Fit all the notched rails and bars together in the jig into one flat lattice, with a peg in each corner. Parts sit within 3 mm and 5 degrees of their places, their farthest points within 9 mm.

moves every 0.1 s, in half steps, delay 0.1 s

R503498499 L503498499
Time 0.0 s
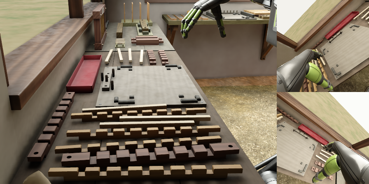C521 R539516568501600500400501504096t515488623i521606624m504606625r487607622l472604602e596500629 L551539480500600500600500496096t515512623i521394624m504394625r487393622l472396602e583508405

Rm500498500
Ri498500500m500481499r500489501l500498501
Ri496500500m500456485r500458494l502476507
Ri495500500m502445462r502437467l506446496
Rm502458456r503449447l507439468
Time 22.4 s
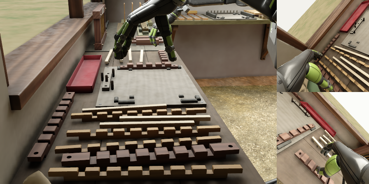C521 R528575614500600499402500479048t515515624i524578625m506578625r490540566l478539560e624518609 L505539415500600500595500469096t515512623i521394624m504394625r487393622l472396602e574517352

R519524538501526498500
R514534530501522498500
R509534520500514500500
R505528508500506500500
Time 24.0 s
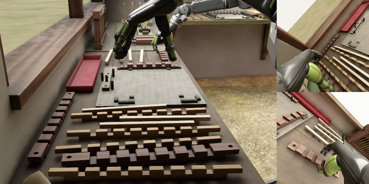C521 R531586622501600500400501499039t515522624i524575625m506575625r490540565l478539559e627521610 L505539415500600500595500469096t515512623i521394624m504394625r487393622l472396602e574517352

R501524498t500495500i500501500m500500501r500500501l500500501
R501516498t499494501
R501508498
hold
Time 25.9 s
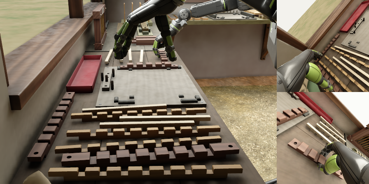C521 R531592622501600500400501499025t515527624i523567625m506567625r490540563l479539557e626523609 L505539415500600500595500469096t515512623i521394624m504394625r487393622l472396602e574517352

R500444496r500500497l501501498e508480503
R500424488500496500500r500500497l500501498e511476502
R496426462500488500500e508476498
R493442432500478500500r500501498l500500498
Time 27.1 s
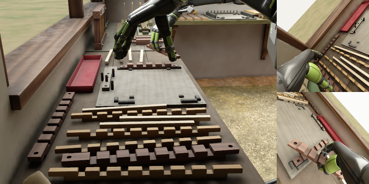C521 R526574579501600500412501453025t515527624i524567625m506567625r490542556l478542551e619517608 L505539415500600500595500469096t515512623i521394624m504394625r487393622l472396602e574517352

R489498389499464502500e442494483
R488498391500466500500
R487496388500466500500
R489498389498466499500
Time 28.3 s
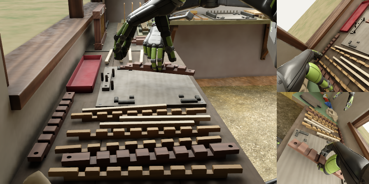C521 R518574507501600501470501404025t515527624i524567625m506567625r490543556l478542551e576518583 L505540415500600500595500469096t515512623i521394624m504394625r487393622l472396602e574517352

R490500399499468502500e444516413
R490512407499470502500e451518413
R492524426499476502500
R498532447500482500500
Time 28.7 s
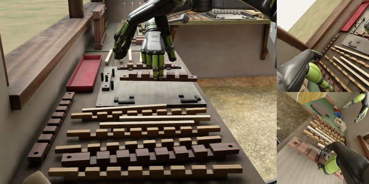C521 R516575485501600501494501400025t515527624i524567625m506567625r490543556l478542551e564521564 L505539415500600500595500469096t515512623i521394624m504394625r487393622l472396602e574517352

R500530469497490501500
R500526488499496502500
R501514498
R502502501
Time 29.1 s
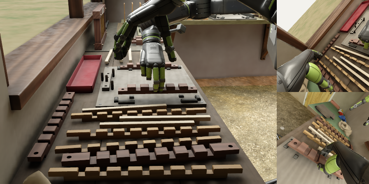C521 R515582476501600501504500400025t515527624i524567625m506567625r490543556l478542551e561526556 L505539415500600500595500469096t515512623i521394624m504394625r487393622l472396602e574518352

hold
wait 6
R503496502
hold
hold
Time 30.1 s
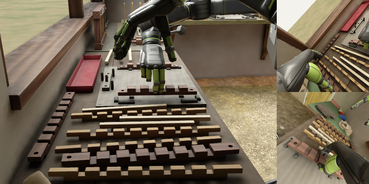C521 R515583477501600501503501400025t515527624i524567625m506567625r490543556l478542551e561527556 L505539415500600500595500469096t515512623i521394624m504394625r487393622l472396602e574518352

R503498502
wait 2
R503508502498498499500
R503518502
R502520501
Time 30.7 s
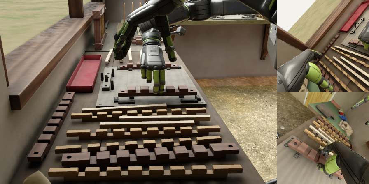C521 R515584477501600500504500400025t515527624i524567625m506567625r490543556l478542551e561527556 L505539415500600500595500469096t515512623i521394624m504394625r487393622l472396602e574518352

R502514501
R503512499
R503510499
R503506499
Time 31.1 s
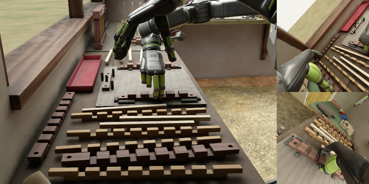C521 R515588477501600500504500400025t515527624i524567625m506567625r490543556l478542551e561530555 L505539415500600500595500469096t515512623i521394624m504394625r487393622l472396602e574518352

hold
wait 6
Li501500500r500508501l500501501
Li502500500m501500500r500538496l502520507
Li502500500m502500500r502563471l505552498
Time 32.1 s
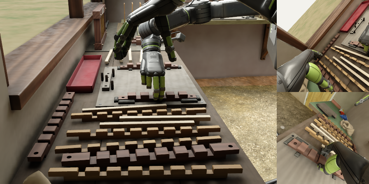C521 R515589476501600500504500400025t515527624i524567625m506567625r490543556l478542551e561531555 L505539415500600500595500469096t515512623i521394624m504394625r487395622l472396602e574518352

Lr502554450l507563471
Lr502527451l505542452
Lr501505473l502513461
Ll500500482
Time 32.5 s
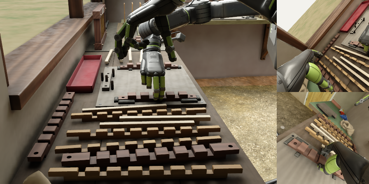C521 R515589476501600500504500400025t515527624i524567625m506567625r490543556l478542551e561531555 L505539415500600500595500469096t515512623i523394624m506394625r490460576l479462579e574518352

Lr501500498
Rt500508498i500496499m500496498 L511498502t500489501i501515501m500512500r500500498l501500498
Rt499500500i500499500m500499500 L522498502t500488501
R503498502t500498500i500502500m500502500 L538502507t500487501i500513500m500512500
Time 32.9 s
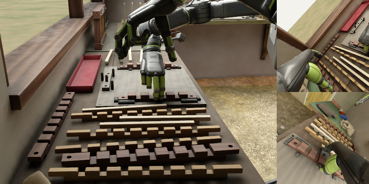C521 R515589476501600500504500400025t515526624i524567625m506567625r490543556l478542551e561531555 L505540415500600500595500469096t515510624i523398625m506396625r490460567l479462561e574518352

Rt500496500i500504500m500504500 L553508514501496503500t500488500i500511500m500512500
Rt500493500i500508500m500508500r500499502l500499501 L527522524501492506500t500487500i500512500m500512500
Rm500507500r500497503l501497503 L469538535502490508500t500488500i500512500m500512500
R501490503t500496500r500498506l500499504 L424548542504488509500t500489500i500510500m500512500
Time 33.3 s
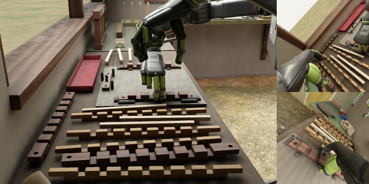C521 R516589476501600500504500400034t515522624i524571625m507571625r490542556l478542551e561531555 L513542417497600500596502472063t515493624i524417626m506414625r490460566l479461560e578518351

R499478502r500499504l500499503 L410550545504486509500t500491500i500505500m500505500
R504458509r500500503l501499506e501472510 L410550545503486511500t500498500i500503500m500505500
R511436524r500500502e506462525 L413550545501486513500t500497500m501503500
R520436550r500500502e517464548 L416548544501486513500i500502500m500502500
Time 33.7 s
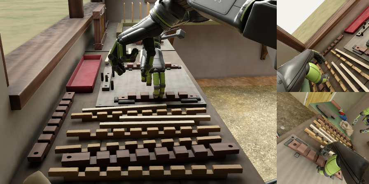C521 R515584477501600500504500400042t515518624i524575625m507576625r490540561l478540556e561528556 L494553426491600502598509481042t515482624i524426625m506423625r490460566l479461560e564520357

R530456580r500500502e529478567 L413548545500486512500t501489498i499506499m500505498r500499498l500499498
R536478601r500500502e542492580 L410548545499486513500t500497500i500502500m500502500r500499500l500500499
R536492608r500500502e551494584 L410548545500486514500t500501500i500499500m500500501l500500501
R539500607r500500502 L415548541501488513500m500498501r500500501l500500501e445528562
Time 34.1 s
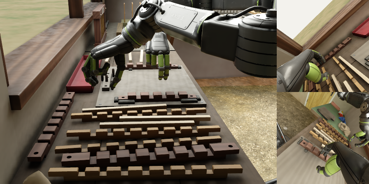C521 R520574493500600500504500400043t515518624i524575625m507576625r490540564l479539559e568522571 L475564435483599501598517492031t516475624i523430625m506428624r490460565l479461559e549524368

R539498607 L419548535500488512500i500498500m500499500
R538494609 L426534527500490512500
R539500612 L440536517
R538500609e568504554 L453528508
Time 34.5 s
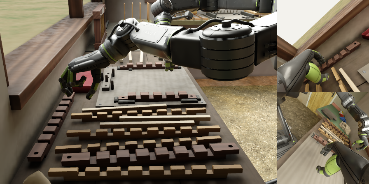C521 R528575516501600500504500400043t515518624i524575625m507576625r490540566l479539559e581523588 L457574443476597500597524500038t515480624i524427625m506427625r490459566l479461560e539530380

R537500606e565496548 L461522502499498502500
R536498608 L468520499
R540500610 L471522498
R536494608 L472512499501500503500
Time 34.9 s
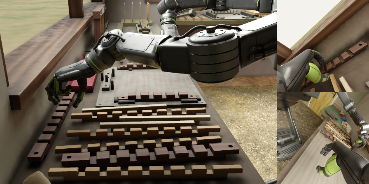C521 R535575539501600500504500400043t515518624i524575625m507576625r490540566l479539559e596523599 L448581444476597500597524501038t515480624i524427625m506427625r490459566l479461559e535534387

R536500608e560494525 L478514501
R538500609 L484510499
R536498608
R536502605 L497504498
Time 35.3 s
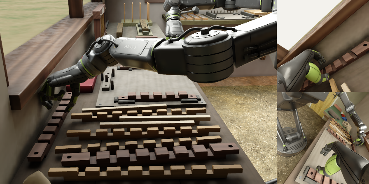C521 R543574563501600499504499400043t515518624i524575625m507576625r490540566l479539559e610523606 L443583444474597500597526501037t515480624i524427625m506430625r490459566l479461559e534534390

R532502603 Lm501496500
R532506600503500499500e531498507
R528510588e523496505 Lm501495500
R524520574e512502503 L497502498
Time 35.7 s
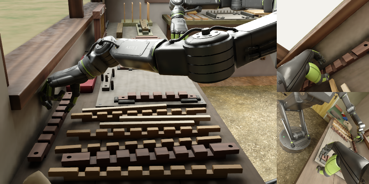C521 R550576586501600499504499400043t515518624i524575625m507576625r490540566l479539559e618523608 L443584444473596500596527502037t515480624i524427625m506429625r490459566l479461559e534535390

R521530560e503506502 Lm500494501
R514536542
R505540522 Lm500494501
R500538507 Lm501494500
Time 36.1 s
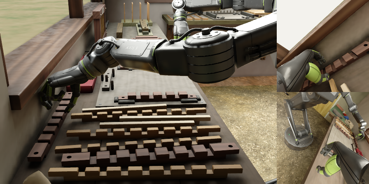C521 R555582599501600500504500400043t515518624i524575625m507576625r490540566l479539559e620524608 L443584444473596500596527502037t515480624i524427625m506428625r490459566l479461559e534535390

R500532500
R501520498 Lm501493500
R499508497
hold
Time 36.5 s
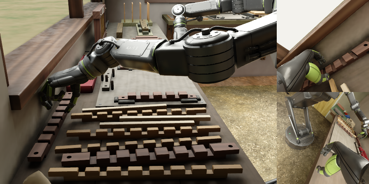C521 R555589601501600500504500400043t515518624i524575625m507576625r490540566l479539559e620527608 L443584444473596500596527502037t515480624i524427625m506428625r490459566l479461559e534535390

hold
Lm501493501
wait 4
R495498497 Lm501494500
hold
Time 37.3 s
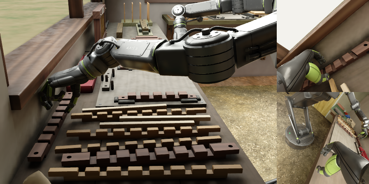C521 R555589600501600500504500400043t515518624i524575625m507576625r490540566l479539559e620527608 L443584444473596500596527502038t515480624i524427625m506427626r490459566l479461559e534535390

hold
hold
L493508500501502494500m501493499
L491518499503502492500
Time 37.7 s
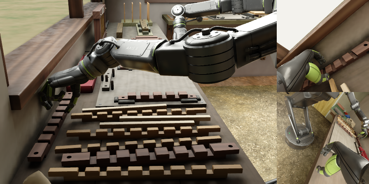C521 R554589600501600500504500400043t515518624i524575625m507576625r490540566l479539559e619527608 L443584444473596500596527502038t515480624i524427625m506427626r490459566l479461559e534535390

L491530499501502491500
L489538498
L489536498499500490500
L489532495m501494501
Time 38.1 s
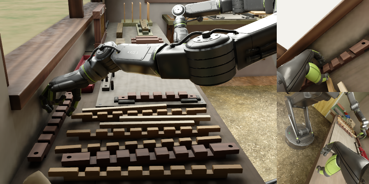C521 R555589600500600500504500400043t515518624i524575625m507576625r490540566l479539559e619527608 L443588444473596501596527502038t515479624i524427625m507426625r490459566l479461559e534537391

L489526495m500494501
hold
hold
hold
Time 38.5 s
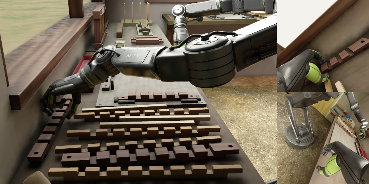C521 R555589600501600500504500400043t515518624i524575625m507576625r490540566l479539559e619527608 L443590445473596501596527502037t515479624i524427625m507427625r490459566l479461559e534538392

hold
L493506493t499503501m499492501
L493496493500500493500
R497500498 L493482496500500496500
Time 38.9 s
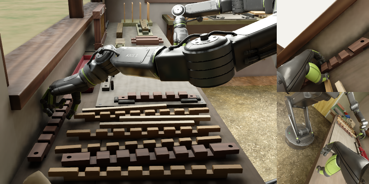C521 R555589600501600500504500400043t515518624i524575625m507576625r490540566l479539559e619527608 L443590445474597501597526502038t515480625i524427625m507427626r490459566l479461559e534538392

L495470497501500498500
L497462498500500500500t500499500m500491500
L498464499
L498474496500500500500
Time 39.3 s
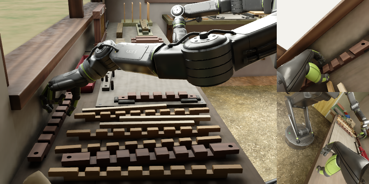C521 R554589600501600500504500400043t515518624i524575625m507576625r490540566l479539559e619527608 L443586445474597501597526501039t514481625i524427625m506428626r490459566l479461559e534536391

hold
Lm500492499
hold
R501496498 L497490498
R501484498 L497478498
R501466498 L499464497m500491501
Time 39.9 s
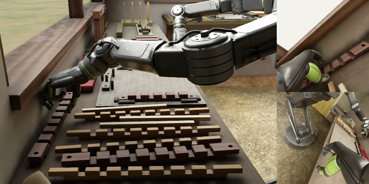C521 R554589600501600500504500400043t515518624i524575625m507576625r490540566l479539559e619527608 L443585445474597501597526502039t515480625i524427625m506427624r490459566l479461559e534536390

R501442498 L518454497e502474485
R501426498 L542452498499500497500
R501434498 L564450500m500497500
R504456498 L580462500m500499500
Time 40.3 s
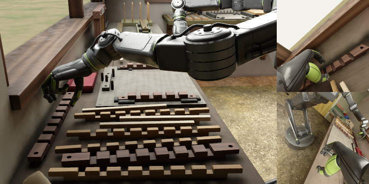C521 R554578600501600500504500400043t515518624i524575625m507576625r490540566l479539559e621523608 L447578445475597501597525501042t515480625i524427625m506421625r490459566l479461559e535532387

R503476499 L587476500m500505500
L582478502m500507500
L552478500
L513480499m500503500
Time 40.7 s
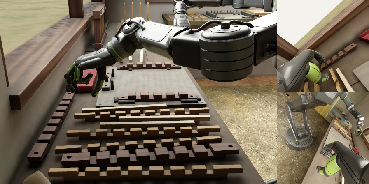C521 R554572600501600500504500400043t515518624i524575625m507576625r490540566l479539559e621522609 L464572446474597501597526501040t515480625i524427625m506423625r490459566l479461559e540530379

L459488498
L415494496e476496535
L402500495e468494548
L412504497
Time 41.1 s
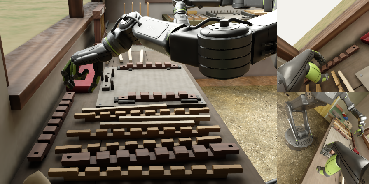C521 R554573600501600500504500400043t515518624i524575625m507576625r490540566l479539559e621522608 L457569446475597501597525501039t515480625i524427625m506426625r490460566l479461560e537529382

L441510496
L464512494
R495500497 L470516491m501486501
Lm501481502
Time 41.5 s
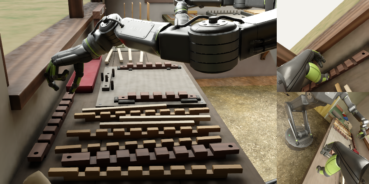C521 R556572600500600500504500400043t515518624i524575625m507576625r490540566l479539559e621522608 L446570446473596501596527501032t515480625i524427625m506440623r490460566l479461560e534530389

Lm501478502
L476516492m501474503
Lm501471503
Lm502469502
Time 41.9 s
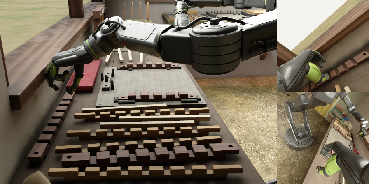C521 R555572600500600500504500400043t515518624i524575625m507576625r490540566l479539559e620522608 L446570446470595501595530502031t515480625i524427625m506441623r490460566l479461560e534531388

R490502501 Lm502467501
R486504500 Lm502466500
R486504500 Lm502466500
hold
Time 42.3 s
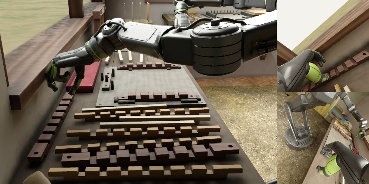C521 R555572600500600500504500400043t515518624i524575625m507576625r490540566l479539559e619522608 L447571446469595501595531502034t515480625i524427625m506435624r490460566l479461560e534531388

R490502501
hold
hold
Li500498501m500494500
Lt500507501i498490502m500502496
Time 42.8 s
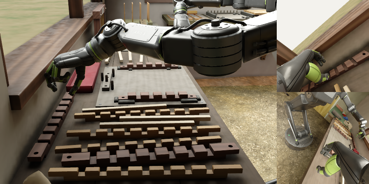C521 R555573600500600500504500400043t515518624i524575625m507576625r490540566l479539559e618523608 L447571446468595501595532502035t515480625i524427625m506434625r490460566l479461560e534531388

Lt500519501i495479501m499516479
Lt501527499i494474499m500515462
Lt501525497i495473497m501507465
Li497474496m501502478
